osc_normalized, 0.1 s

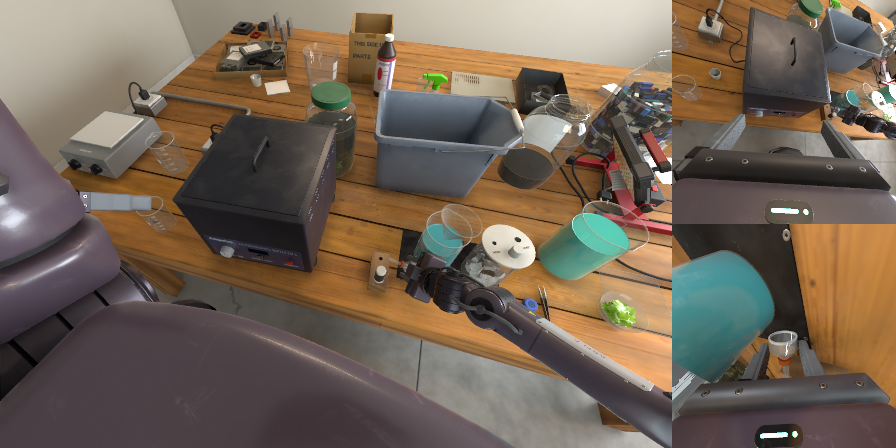R 512 5 33, 50 44 -75, -84 3 -54, 42. L 206 439 417, 67 -11 -73, 15 -95 29, 110. Base. Camera 119 34 729, 51 25 -82, 44 -90 0

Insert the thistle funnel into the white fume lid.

[0.000, 0.000, 0.000, 0.000, 0.001, -0.006, 0.40, 0.000, 0.000, 0.000, 0.000, 0.000, 0.000, -1.00, 0.000, 0.000, 0.000]
